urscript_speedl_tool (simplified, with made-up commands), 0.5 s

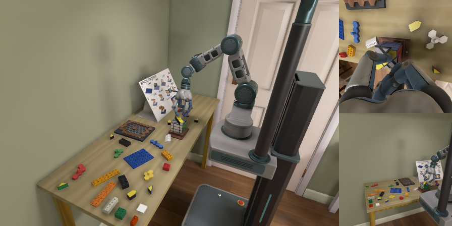R 96 586 1093, -9 96 -25, 92 18 36, 32, tips 0 -24 157, -23 0 97, 0 26 158, 14 0 131. Base. Camera 701, 2 47 88, 100 -4 0

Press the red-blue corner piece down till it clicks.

speedl(in_tool([-0.028, -0.024, -0.041, -0.02, 0.01, -0.06]), a=5)
rq_move(181)
set_thumb([0.000, -0.012, -0.002])
set_index([0.000, 0.000, 0.000])
set_middle([0.000, 0.000, 0.000])
set_ring([0.000, 0.000, 0.000])
set_base([0.000, 0.000, 0.000])
